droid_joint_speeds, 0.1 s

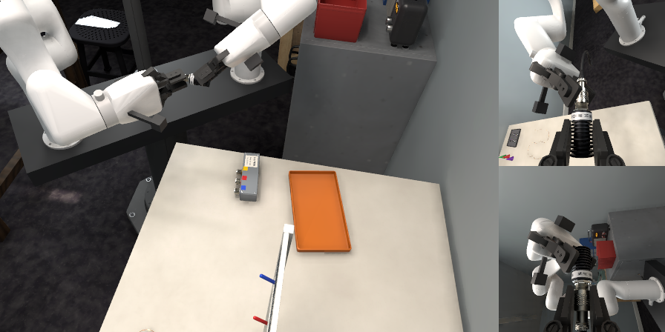R joints 21 -14 -17 149 92 88 -40, 382 -64 277, -3 100 7, -10 7 -99, 17. L joints 14 -14 7 127 64 69 -154, 408 7 291, -12 -84 -54, -58 50 -64, 24. Camera 1081 -305 856, -53 35 -77, 51 86 4

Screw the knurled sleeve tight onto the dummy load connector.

[0.15, 0.61, -0.05, 0.43, 1.00, 1.00, 0.56, 1.00, 0.00, -0.01, 0.00, 0.01, 0.00, 0.00, 0.00, 1.00]
